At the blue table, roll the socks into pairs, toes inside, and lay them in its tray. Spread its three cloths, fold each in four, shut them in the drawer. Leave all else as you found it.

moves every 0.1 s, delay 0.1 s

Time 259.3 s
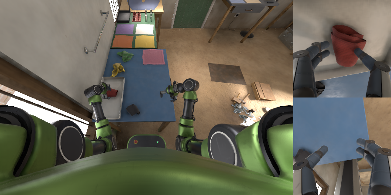C564 R537673333486599504596514475066t500458645i512541647m488541646e554657248 L414691353502599515513485598058t500538646i512463647m488463647e440657248 E500563

L501487507489500501500m500498500
L501486507489500502500t500502500i500497500m500497500
L501486508490500502500t500502500m500498500
L502485509490500501500t500502500i500498500m500498500
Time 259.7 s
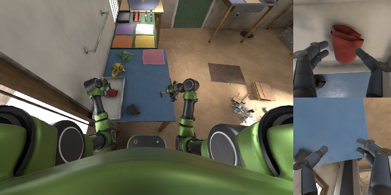C564 R537673333486599504596514475066t500458645i512541647m488541646e554657248 L414687355500600501513499599063t500540646i512460647m488461647e437655258 E500563

L502486509491500501500
L502486510491500501500t500502500i500498500m500498500
L502487510492500501500
L501487509493500501500
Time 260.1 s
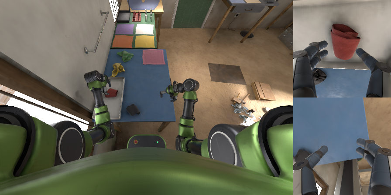C564 R537673333486599504596514475066t500458645i512541647m488541646e554657248 L415683358499599489513511599066t500542646i512459647m488459647e435653268 E500563

L501491506
hold
hold
hold
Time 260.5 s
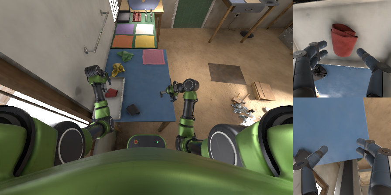C564 R537673332486599504596514475066t500458645i512541647m488541646e554657248 L415679360498599483513517598068t500543646i512458647m488458647e434651274 E500563

L506498493501503500500t500501500i500499500m500499500
L512498487502505499500t500502500i500498500m500498500
L517497482503508499500
L520497480503509499500t500503500i500497500m500497500
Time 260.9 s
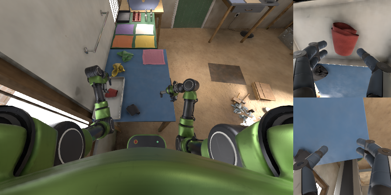C564 R537673332486599504596514475066t500458645i512541647m488541646e554657248 L417679359498599484516516597070t500544646i512457647m488457647e435652272 E500563

L522497478504510499500
L524498476504510498500t500503500i500497500m500496500
L525498475504511498500
L526498474504512498500t500503500i500496500m500497500
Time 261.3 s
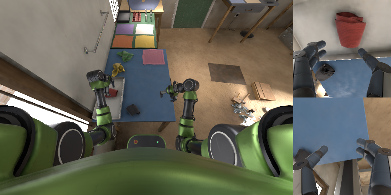C564 R537673333486599504596514475066t500458645i512541647m488541646e554657248 L424678352497599489527511596075t500547646i512455647m488455647e438654263 E500563

L528498474505512498500m500498500
L529499474505512498500t500504500i500496500m500497500
L530499473505513498500
L529500473505513498500t500503500i500497500m500497500
